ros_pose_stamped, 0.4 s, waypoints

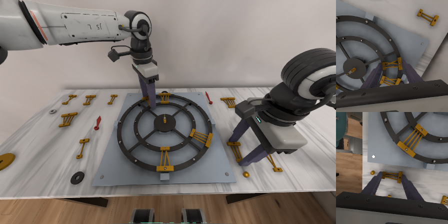R 312 -226 15, 0 0 -100, 100 -1 0, 67. L 533 83 43, 1 0 -100, 85 53 1, 67. Base. Head 0 46. Camera 151 0 357, 70 0 -72, 0 -100 0
right_pose: {position: {x: 0.3121, y: -0.2260, z: 0.0150}, orientation: {x: -0.709, y: -0.705, z: 0.000, w: 0.000}}
right_gripper: {position: 0.0672}
left_pose: {position: {x: 0.5333, y: 0.0829, z: 0.0431}, orientation: {x: 0.487, y: 0.873, z: 0.001, w: 0.003}}
left_gripper: {position: 0.0672}
base: {forward: 0.0000, left: 0.0000, turn_left: 0.000}
head: {pan: -0.001, tilt: 0.800}

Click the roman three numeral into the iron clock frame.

right_pose: {position: {x: 0.3101, y: -0.2250, z: 0.0140}, orientation: {x: -0.704, y: -0.710, z: -0.001, w: 0.000}}
right_gripper: {position: 0.0572}
left_pose: {position: {x: 0.5334, y: 0.0828, z: 0.0430}, orientation: {x: 0.490, y: 0.872, z: 0.000, w: -0.003}}
left_gripper: {position: 0.0822}
base: {forward: 0.0002, left: 0.0000, turn_left: 0.000}
head: {pan: -0.002, tilt: 0.800}
